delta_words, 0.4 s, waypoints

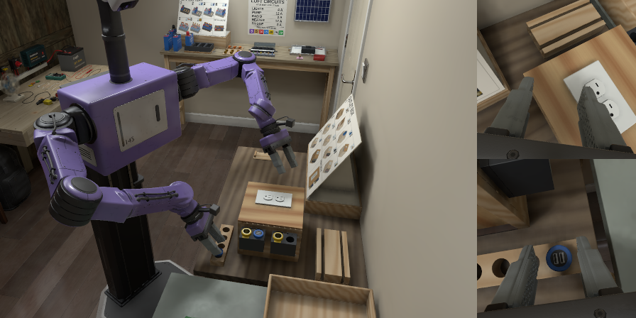R -56 865 855, 55 83 -11, -18 0 -98, 44. L 172 702 1056, 42 77 -49, -76 0 -65, 49. Base. Camera 934, 1 54 84, 100 -1 0

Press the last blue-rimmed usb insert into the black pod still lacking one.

R right 5 down 16 near 1 tipaway 0 L right 0 tipaway 0
